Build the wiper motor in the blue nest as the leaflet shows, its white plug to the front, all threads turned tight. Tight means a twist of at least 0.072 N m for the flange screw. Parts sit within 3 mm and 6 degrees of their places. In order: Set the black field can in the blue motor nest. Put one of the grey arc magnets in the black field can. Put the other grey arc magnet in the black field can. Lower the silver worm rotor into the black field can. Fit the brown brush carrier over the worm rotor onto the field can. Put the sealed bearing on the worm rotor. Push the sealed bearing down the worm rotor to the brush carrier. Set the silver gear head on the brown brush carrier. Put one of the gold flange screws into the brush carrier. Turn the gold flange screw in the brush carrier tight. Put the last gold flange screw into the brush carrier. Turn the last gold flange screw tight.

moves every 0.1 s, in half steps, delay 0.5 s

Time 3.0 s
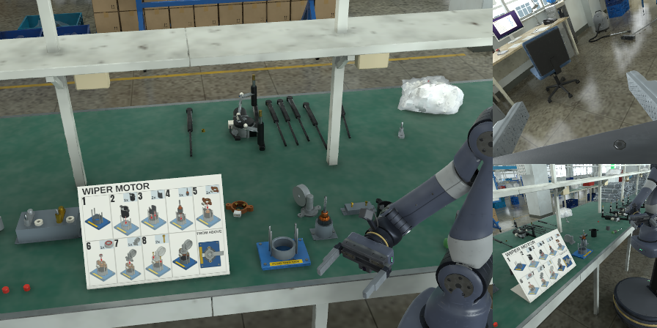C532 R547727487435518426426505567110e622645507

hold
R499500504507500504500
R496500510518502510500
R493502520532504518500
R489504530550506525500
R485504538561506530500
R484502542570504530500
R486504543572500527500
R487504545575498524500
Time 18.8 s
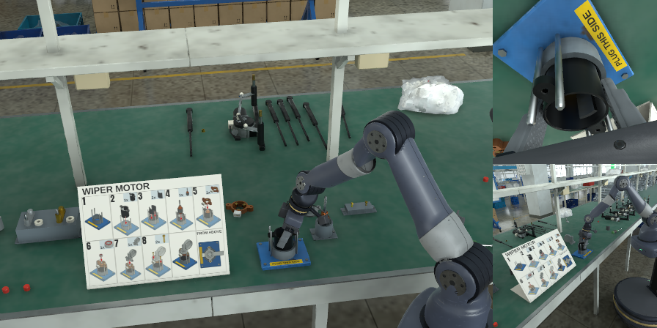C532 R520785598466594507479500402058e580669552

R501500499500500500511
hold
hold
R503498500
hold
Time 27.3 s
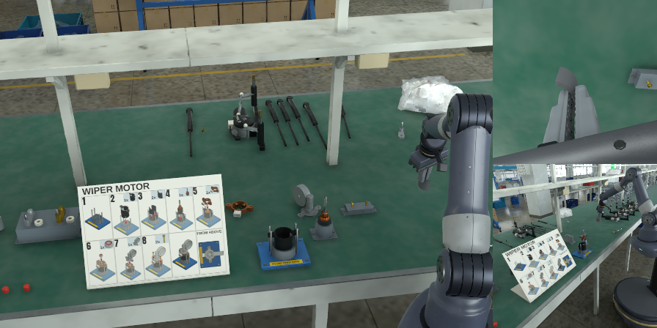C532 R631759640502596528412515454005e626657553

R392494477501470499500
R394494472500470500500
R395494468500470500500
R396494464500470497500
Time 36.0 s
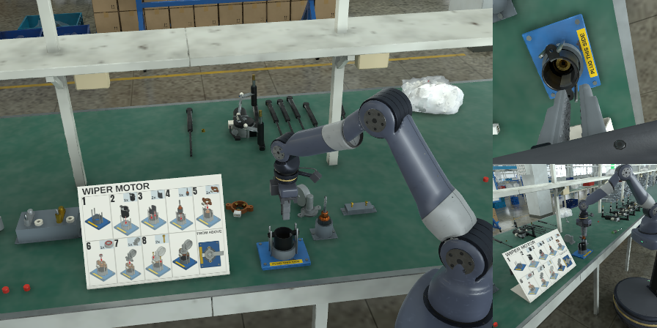C532 R522759592500600499513499401013e575652547

R464468484511502512500
R443452476515504519500
R432442469516504525500
R427436462513504525500
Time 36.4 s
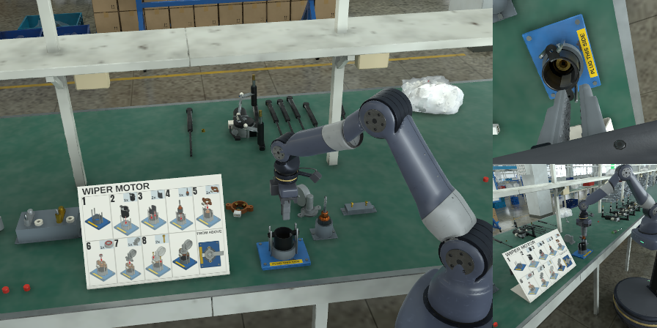C532 R522759592500600499513499401016e575652547

R425436458510506525500
R425436455507506522500
R434440454504504517500
R442444457499502513500
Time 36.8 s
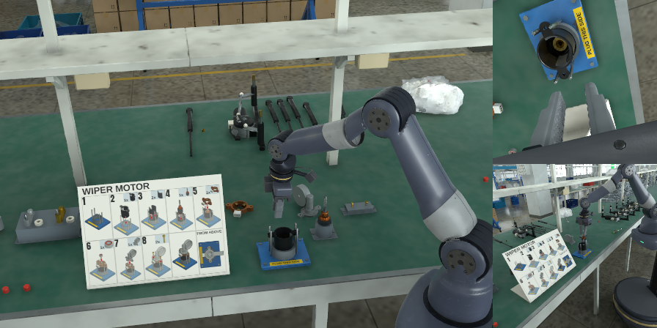C532 R514752589491599507511508401024e576649542

R455458463498502509500
R470470473
R485484487500500503500
R497494497500500503500
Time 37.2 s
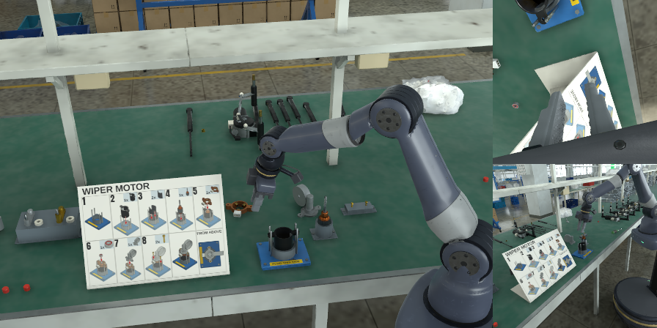C532 R498739580474595515505517402024e578644533

R503498500
hold
hold
B501502498
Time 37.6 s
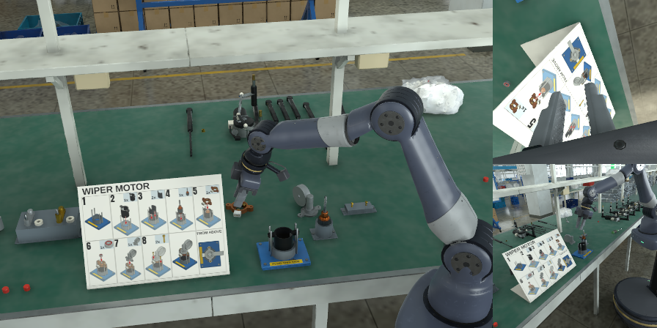C532 R488730572468594516502517401024e577643529

B503507494
B507513489
B511520483
B514525478
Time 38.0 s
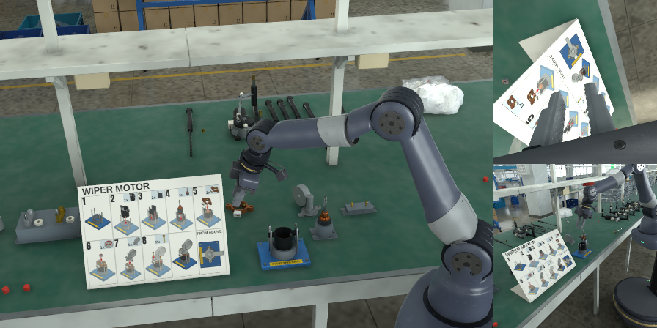C532 R487729571467593516502517402024e577643529

B517531473
B519536469
B522541464
B525545460
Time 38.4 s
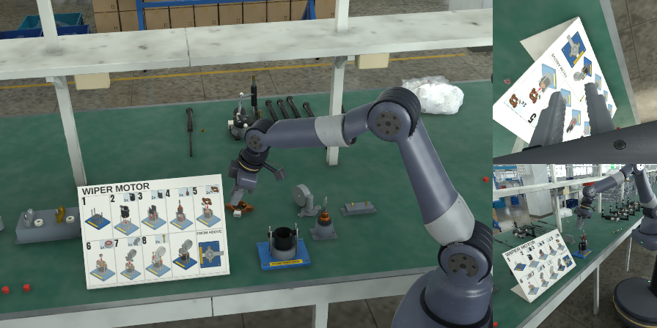C532 R485729572467593516499517401024e575643528

B528549457
B530553453
B532556451
B534559448
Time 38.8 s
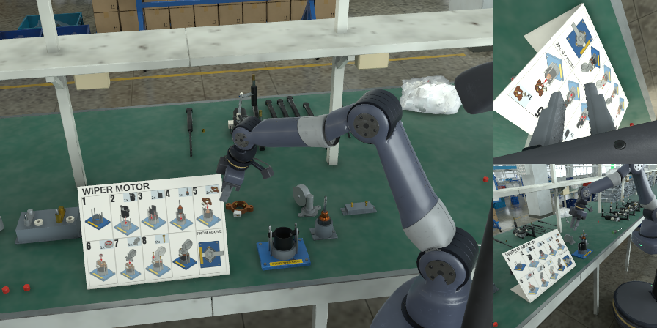C532 R478729578469593519491517402024e564643526

B535561446
B536562445
B536562445
B537563443
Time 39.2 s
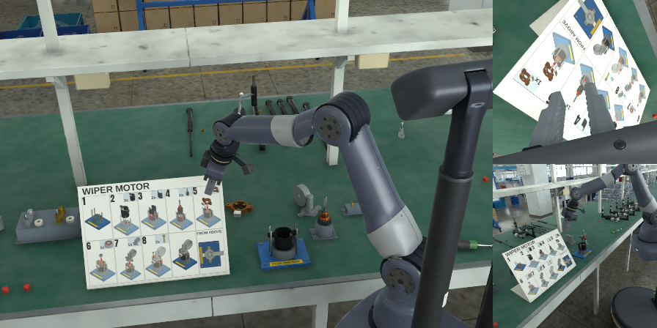C532 R467729587472593523478517404024e547643524

B536562444
B536562445
B534560447
B533558449
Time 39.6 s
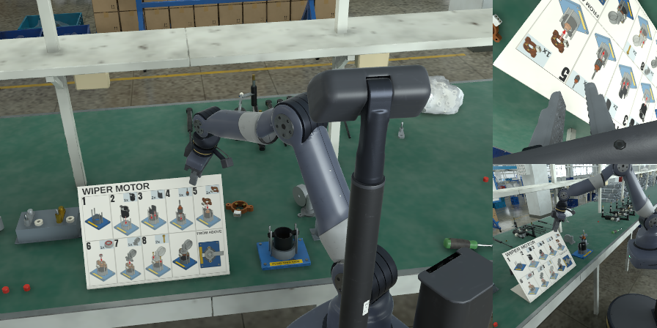C532 R456729600476593528462517409024e525643525

B531555451
B529552454
B527548458
B525544462
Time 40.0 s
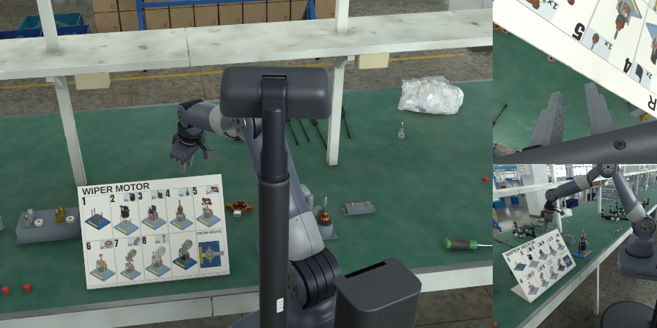C532 R447729615481593531448517417024e502643529

B522539466
B519534470
B515528475
B512523480
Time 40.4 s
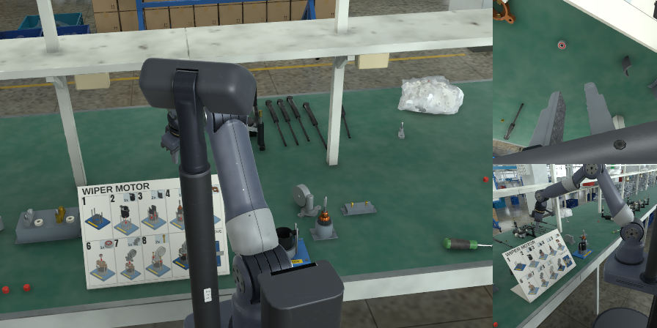C532 R442729629486593533436517425024e483643536

B509517485
B506511491
hold
hold
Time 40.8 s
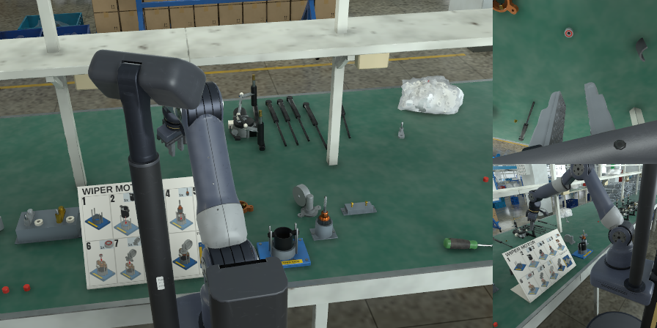C532 R439729639489593535429517432024e470643543

hold
hold
hold
R487504499499500501500
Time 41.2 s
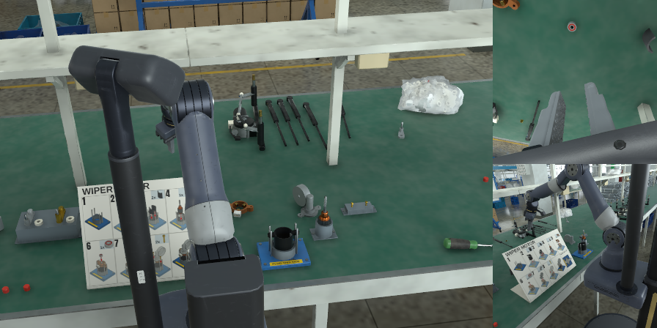C532 R438729643491593535426517435024e465643547

R473512500497502503500
R453526501495502503500
R436538502493502502500
R425550500490504502500
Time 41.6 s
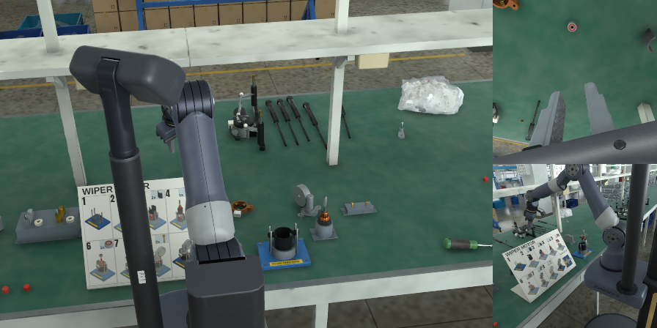C532 R439729643491593535426517435024e465643547

R425558497487504502500
R429566496486502501500
R433572494484502500500
R441576491484502497500
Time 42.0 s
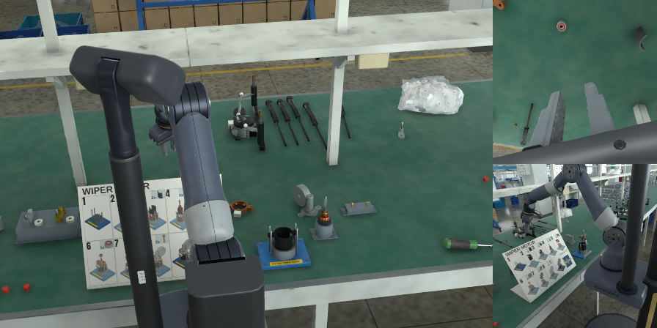C532 R431733643489594532425514435024e462645550

R446580489483504495500
R451582489481504494500
R455582487483502493500
R460578488484502494500
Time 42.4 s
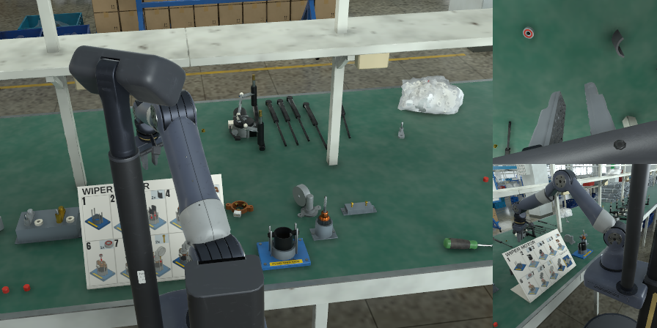C532 R415747643490597523424508436024e453655558

R464568489487502494500
R475548492491502495500
R484530494494500498500
R493514496
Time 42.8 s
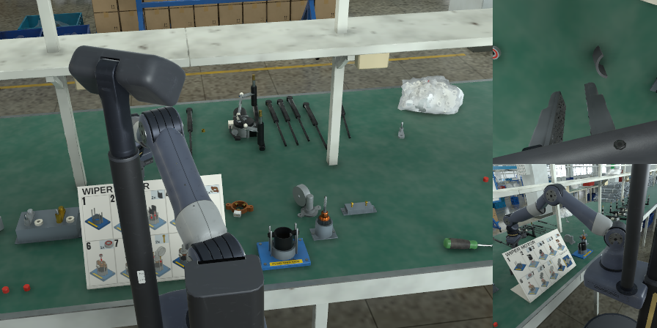C532 R403765641495599510422502437024e443670566

R500504497
hold
hold
hold
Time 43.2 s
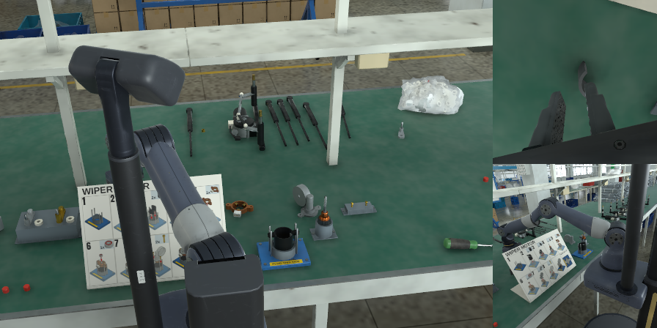C532 R396778639500600501422501438024e436685572

hold
hold
R503496500
hold
hold
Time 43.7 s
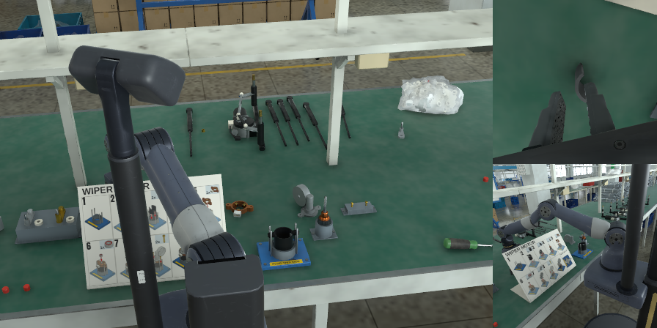C532 R395779639500600500422500438024e435687572

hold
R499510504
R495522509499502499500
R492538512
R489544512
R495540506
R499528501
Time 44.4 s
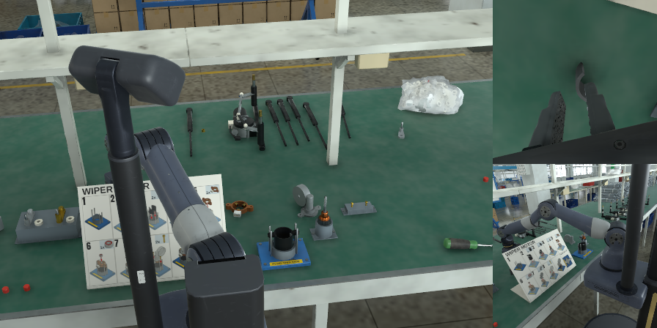C532 R395779640500600500422500438024e435687572

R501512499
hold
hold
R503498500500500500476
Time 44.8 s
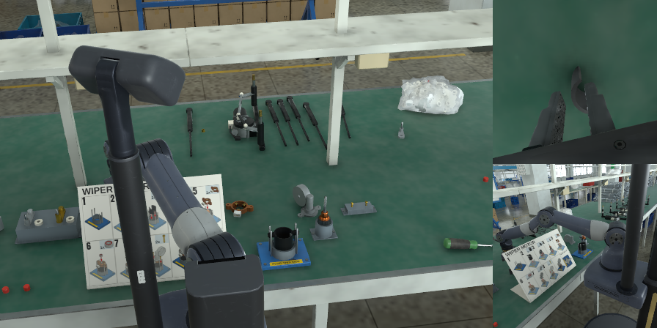C532 R393788642501600499421500438024e433697575

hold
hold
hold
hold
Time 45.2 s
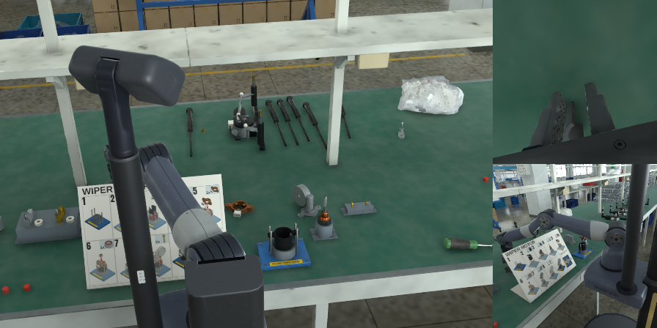C532 R393790642501600500421500438024e433700575

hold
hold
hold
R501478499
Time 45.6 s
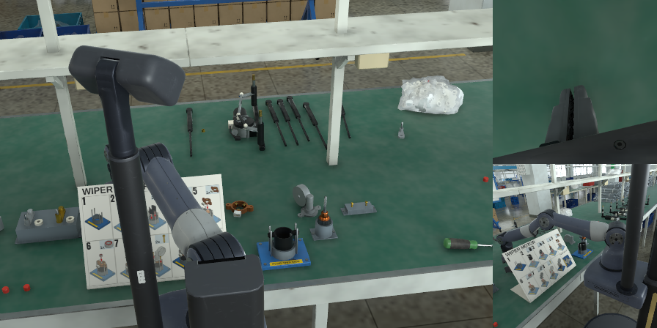C532 R393790642501600500421500438000e433701575

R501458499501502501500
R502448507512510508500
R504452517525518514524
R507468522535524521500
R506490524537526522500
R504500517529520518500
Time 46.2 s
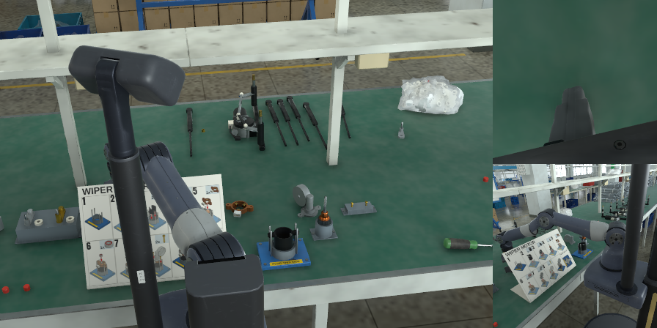C532 R393788643501600500421500438000e433700575

R502500510518512513500
R502498504509506508500
hold
hold
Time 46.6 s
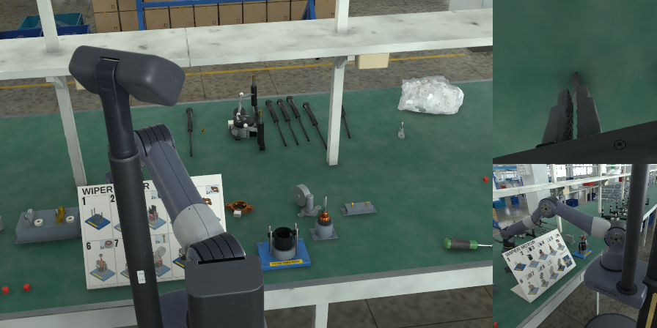C532 R393780646490598520413501451012e436684571

hold
R499506507
R493516517501500499500
R489528525501502499500
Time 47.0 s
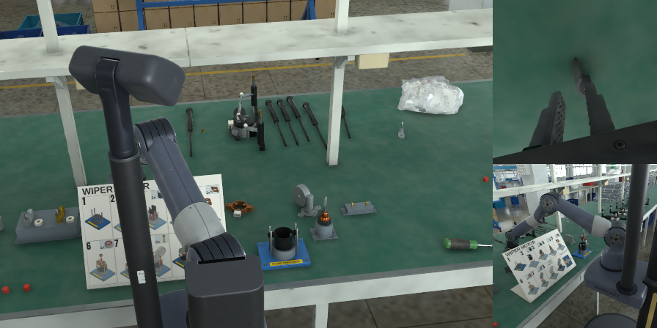C532 R393781649484593532409499458024e437679569

R489534525
R491532519
R495528512500500500500
R499516504
hold
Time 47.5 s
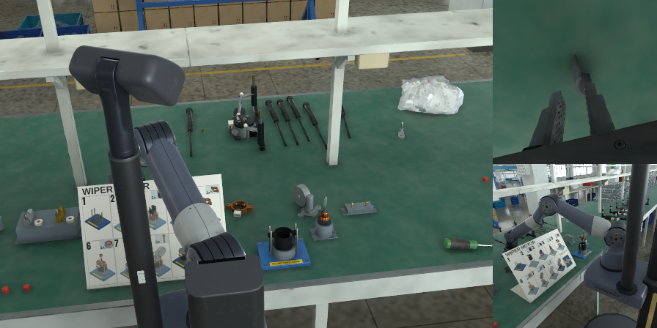C532 R392783651485593533409500458024e437682570

hold
R501496499500500500476
hold
hold
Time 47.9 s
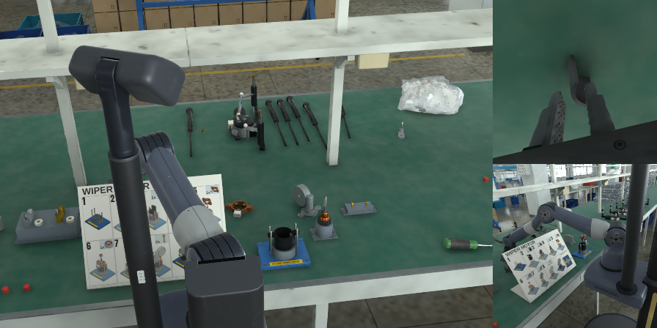C532 R390790655486594532409500459024e435691574

hold
hold
hold
hold
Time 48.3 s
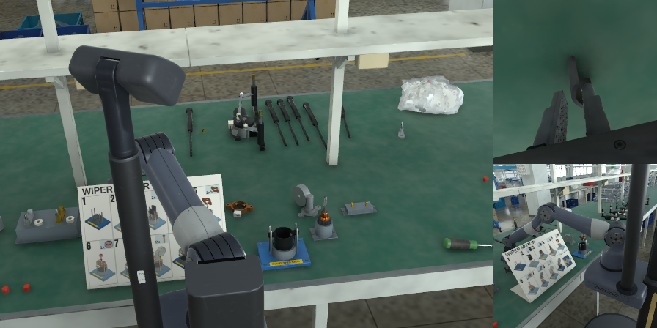C532 R390790655486594532409500459014e435692574

hold
R503492500
R506484500
R516462500501498499500
R530442502501496499500
R553426507503494497500
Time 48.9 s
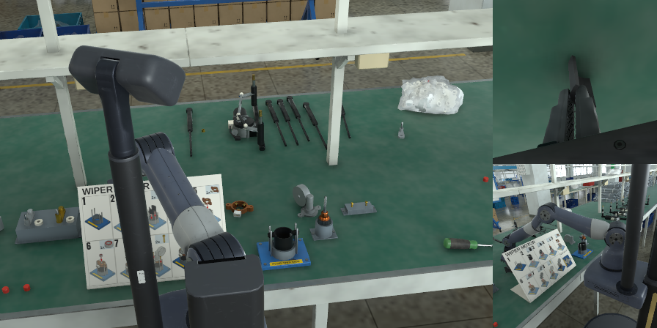C532 R390790655486594532409501459005e435692574

R570424509504490496500
R580422509505488494500
R584426505504488493500
R588432503502488491500
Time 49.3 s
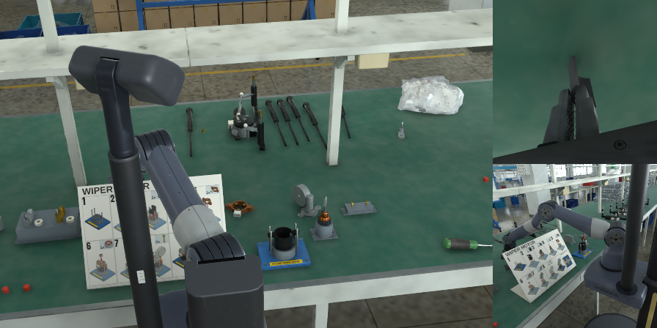C532 R392785656486594533409501458005e436689573

R594438503502488491500
R598448498504486490500
R602454494504486490500
R604462491504486490500
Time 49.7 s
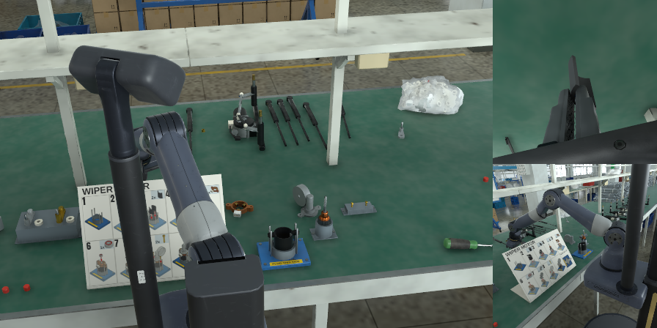C532 R407769658487593535413506451005e444675571

R610468488503484487500
R609476482502484486500
R608482478502484486500
R609488474500484484500
